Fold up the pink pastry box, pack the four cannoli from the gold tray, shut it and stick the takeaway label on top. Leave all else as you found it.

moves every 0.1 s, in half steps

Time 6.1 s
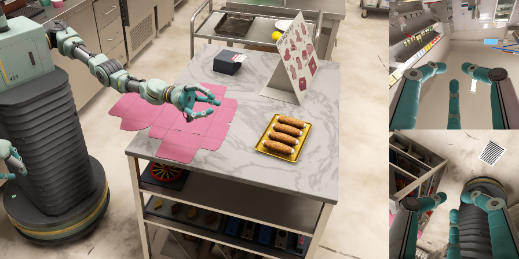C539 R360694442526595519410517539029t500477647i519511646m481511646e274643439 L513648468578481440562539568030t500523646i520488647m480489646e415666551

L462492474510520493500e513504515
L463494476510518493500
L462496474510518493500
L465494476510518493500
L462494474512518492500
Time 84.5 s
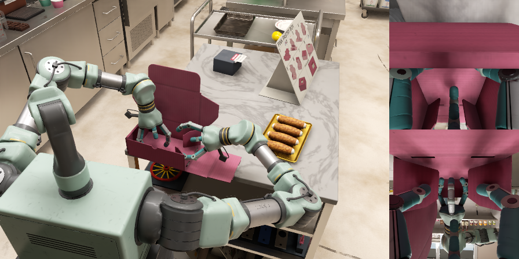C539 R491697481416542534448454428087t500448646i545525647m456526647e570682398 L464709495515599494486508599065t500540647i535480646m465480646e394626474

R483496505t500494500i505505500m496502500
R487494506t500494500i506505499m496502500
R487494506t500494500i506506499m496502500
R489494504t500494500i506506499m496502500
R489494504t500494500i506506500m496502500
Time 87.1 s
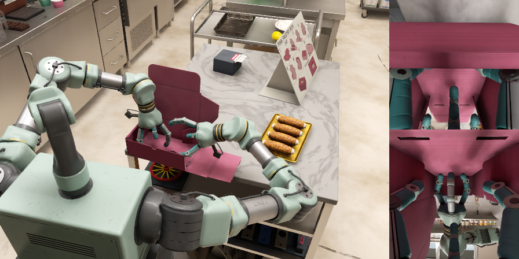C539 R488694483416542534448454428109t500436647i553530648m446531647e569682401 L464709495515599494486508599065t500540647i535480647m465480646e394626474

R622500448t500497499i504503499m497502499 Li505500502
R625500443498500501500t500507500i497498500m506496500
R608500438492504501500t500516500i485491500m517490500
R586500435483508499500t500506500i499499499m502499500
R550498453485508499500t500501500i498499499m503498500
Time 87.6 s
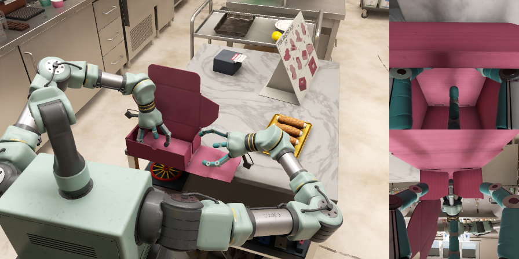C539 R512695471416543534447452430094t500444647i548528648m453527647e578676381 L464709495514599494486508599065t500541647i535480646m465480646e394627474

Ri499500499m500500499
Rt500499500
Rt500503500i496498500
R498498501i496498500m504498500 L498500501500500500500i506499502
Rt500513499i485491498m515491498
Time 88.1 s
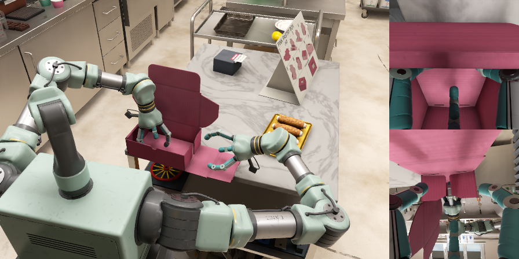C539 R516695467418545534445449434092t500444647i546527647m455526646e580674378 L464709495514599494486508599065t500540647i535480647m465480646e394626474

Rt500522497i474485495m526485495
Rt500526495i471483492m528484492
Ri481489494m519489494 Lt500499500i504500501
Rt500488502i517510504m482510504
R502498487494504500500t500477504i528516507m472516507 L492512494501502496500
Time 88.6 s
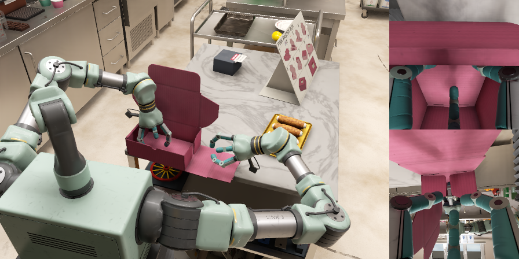C539 R516695467418545534445449434035t500469643i520512641m481511641e580674378 L464709495514599494486508599066t500541647i536479647m465480646e394626473

R507496475485510499500i526515505 L489522491500502494500i504500500
R511496463479514498500m487508501 L488524489500502494500
R512496458477516499500 Li505500501
R515498449468520500500
R518498438460524498500 Lt500499500
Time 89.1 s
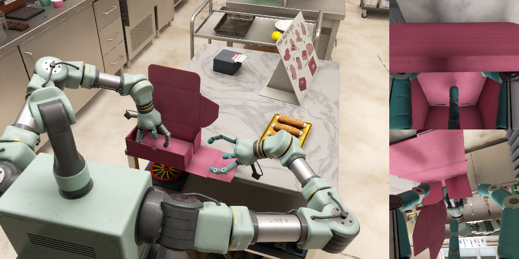C539 R519695459421551535439440449089t500447647i546526647m455526647e582669370 L463709494517598495488507599065t500542647i534481645m465480646e392627474

R519496433451526499500
R518496438451528499500 Li506498503
R520508452456526499500 Lt500498500i507498503
R523526465462522500500
R517554480475514500500
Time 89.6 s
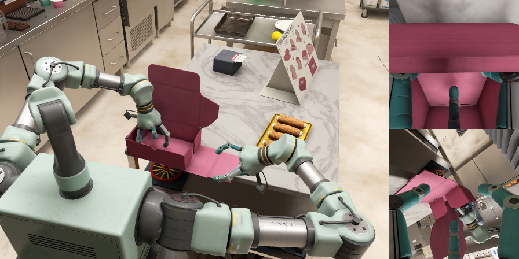C539 R524697447428562531432429485090t500447647i546526646m454526647e584661360 L463709494516598495488507599064t500541646i533481645m465480646e392627474

R506574494 L494522496t500498500i508497503
R481564506 Li509497503
R463538514 Lt500498500
R464510513 Li510497504
R477500507
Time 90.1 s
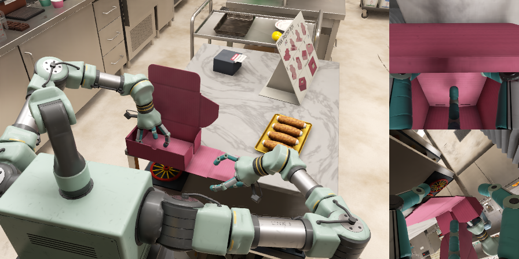C539 R521708447429564530431428491090t500447647i546526646m454526647e583665363 L463709494516599495487508599064t500541646i533480646m465480646e392627474

Lt500498500
Li511496503
R498498501 Li512496503
R498494501
R495470504498500501500 Li513495503
R494442506498498501500
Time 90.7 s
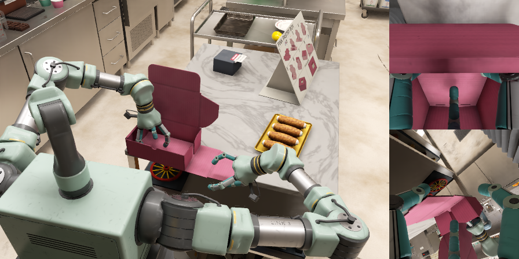C539 R520707448429564530431428491090t500447647i546526646m454526647e583665363 L463709494516599494487508599063t500540646i533481646m465480646e392627474

R490422507503494497500 Li514495503
R487420506511488494500 Lt500498501i514495504
R482434497522478491500 Li515495504
R482450489536468487500 Li515494503
R481466481543460482500 Lt500499500i516494503
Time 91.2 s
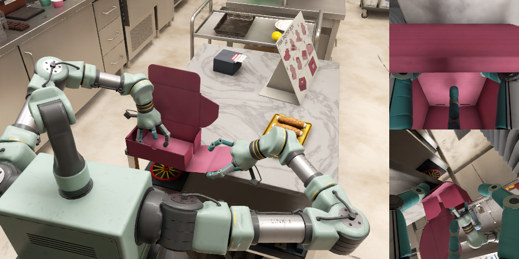C539 R518692448429564528430433475090t500447647i546526646m454526647e583663366 L463709494516599494487508599063t500540647i533480647m465480646e392627474

R482472476546456481500
R481478481549456482500 Li517494503
R482480485550458484500
R483484493550460484500t500502500 Lt500500499i518494503
R484486497550460486500 Lt500501500
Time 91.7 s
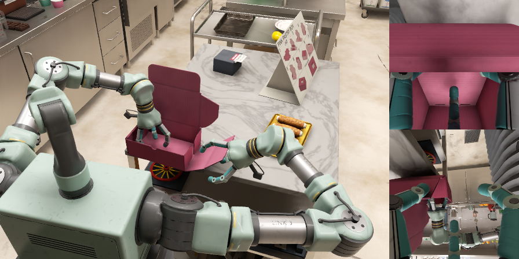C539 R514687444429564529437461433090t500446647i546526646m454526647e584661363 L463709494516599494487508599063t500540647i533481646m465480646e392627474

R484488501550458486500 Li518493502
R484488501551458488500 Li518492502
R482490504551460488500 Li519492502
R482492504551460488500 Li519492502
R481496506553462487500 Li519491502
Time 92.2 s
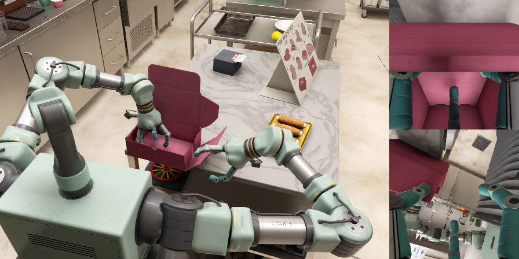C539 R511685445426559531460498408090t500447647i546526646m454526647e583662364 L463709494516599494487508599063t500540647i534481646m465480646e392627474

R479496507554464485500
R476500512556468484500 Lt500502500i520491502
R476504518558470484500
R476508524560472483500e497512511
R476510529560474485500 Li521490503
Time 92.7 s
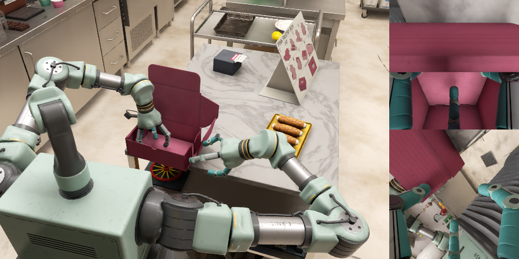C539 R507686448424554536487541410089t500448647i546526646m454526647e583665365 L463709494516599494487508599063t500540646i534481646m465480646e392627474

R473512534560474485500
R472514536558474486500 Lt500503501
R472514538560478483500t500499499
R470514539560480483500 Li522489503
R469516541562484482500t500498500
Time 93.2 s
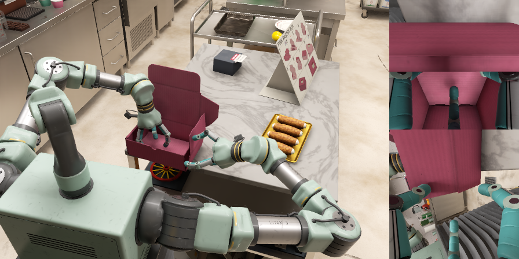C539 R501689456423545545509578438089t500448646i546526646m454526647e582671370 L463709494516599494487508599064t500540646i534481646m465480646e392627474

R466518544562484482500
R466520551562486482500
R466522551560486485500 Li522488502
R474516538543490489500
R485508519523496495500 Li523488502
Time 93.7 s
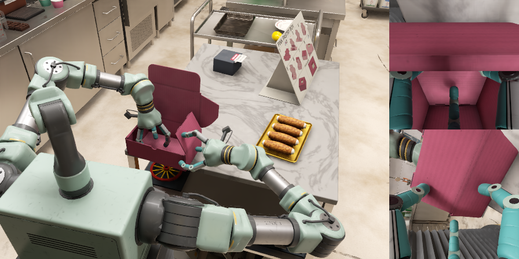C539 R495693467422532554524595479090t500446646i546526646m454526647e577682376 L463709494516599494487508599064t500540647i534481646m465480646e392627474

hold
hold
hold
R490498507486504481500 Li523487502
R485498513472510465500t500501500i499499500m501500500 Li524487502
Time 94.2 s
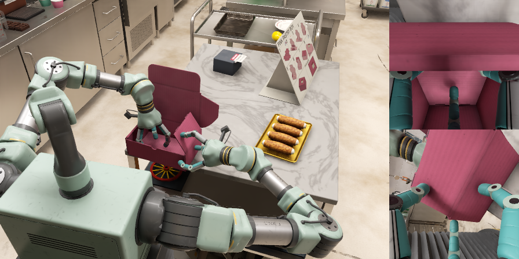C539 R494694468423533554527594481090t500446646i546526646m454526647e577682377 L463709494516599494487508599064t500541647i534481646m465480646e392627474

R482498516463514451500t500505500i494497500m505497500
R483500514461518450500t500509500i489494499m511494499
R485502511461516450500t500516499i481489497m519489497
R486502509459514450500t500518498i479488496m520488496
R485504507457512451500t500510499i489493499m512493498
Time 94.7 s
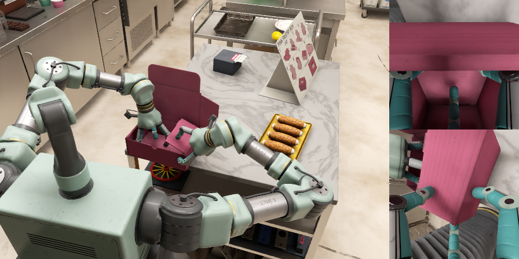C539 R492695470447572546553570452067t500458646i534521645m463521646e574670399 L463709494516599494487508599065t500541647i534481646m465480646e392627474

R483504507457510451500t500502500i496497500m506497499 Li524486501
R483504505455510451500t500497500i501499500m502499499
R485506505456508453500t500496501i504501501m499500500
R486508502454508456500t500496501i506502501m497501501
R489510499458508459500t500499501i503501501m499500501
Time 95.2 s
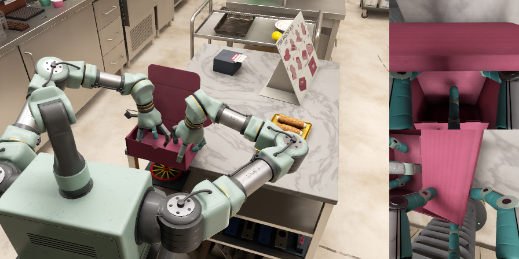C539 R490697471480596520566528431065t500459646i534520646m465520646e560653423 L463709494516598494487508599065t500540647i535480646m465480646e392627474

R490512495462508466500
R493514492470510472500t500503500i498499500m503498500
R495516491479510481500t500504500i494497499m506497499
R497518490488508489500t500511498i487493497m513493497 Li525487501
R499524490492506494500t500517496i480489494m519489494
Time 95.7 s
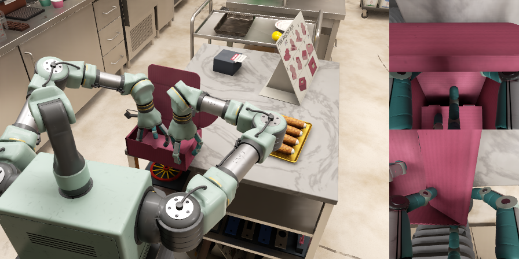C539 R490700469500600500563500423057t500461646i531518646m469518646e550646433 L463709494516598494487508599065t500540647i535480646m465480646e392627474

R501530489491502492500t500510498i490494497m510494497
R500536494488500489500t500507499i494496499m505497499 Lt500502500
R497540499485496486500t500503500i495496499m505499500
R496532501t500506500i493495499m508497499
R498516501494498496500t500506499i492494498m509496498
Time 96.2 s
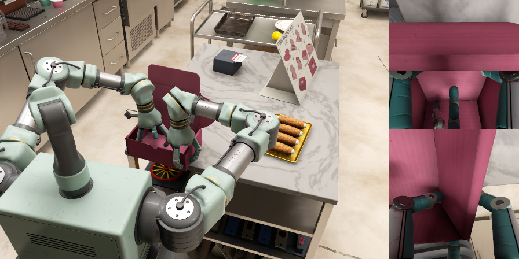C539 R490707467507599491563488423036t500472644i521514644m478513644e546648436 L464709494516598494487508599065t500541647i535480646m465480646e392627474

R499506498503504501500t500507499i491492497m510495497
R502504493510508505500t500506498i490492496m511494496
R501504491513510508500t500506499i489492496m512495496
R503504489516510510500t500506498i487493495m513495495 Lt500500501
R505504488516512510500t500508498i487494495 Lt500500501
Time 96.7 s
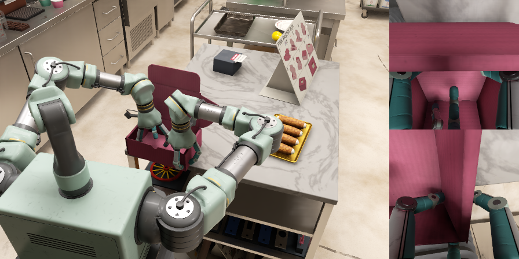C539 R491708466504600497559495419030t500475645i520510644m481510643e549650433 L463709494516598494487508599065t500541647i535480646m465480646e392627474

R504504486516512510500t500510496i486494494m512497496
R505504488514508510500t500511496m512497496 Lt500501500
R506504487511504513500t500513495i487495494 Lt500500499
R507502489511500515500t500516494i484492492m514496495
R507502489509500516500t500518493i483492492m515496495
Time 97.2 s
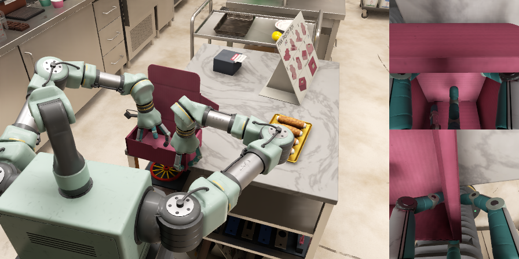C539 R491708465495600507554509417025t500474645i516509643m485507642e556655427 L463709495516598494487508599065t500541646i534479646m465480646e392627474

R507500489509498516500t500519492m515496494
R506500487509498516500t500521491i483492491m516496493
R508500487511498515500 Li526489501
R509500489511500515500t500522490i482490490m518496492 Lt500500501
hold
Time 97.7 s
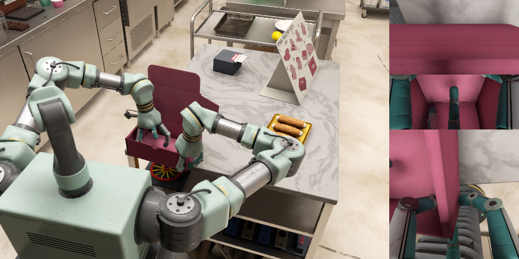C539 R492708463483597515554522419020t500477645i514508642m485505642e562659420 L463709494516598494487509599065t500540646i534478646m465480646e392627474

Li526491502
hold
Ri484491490m518499491 Li526492501
hold
Lt500501500i526493501
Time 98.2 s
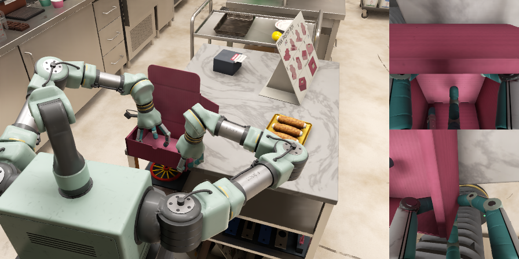C539 R492708463481597517553524419018t500479645i513507642m486505642e563660419 L463709494516598494487508599065t500540647i535478646m465480646e392627474

R501500497496500493500
R499500498492500482500
R496500501489500472500 Li526493501
R496502501488500468500
R498502501492500482500 Li525494501
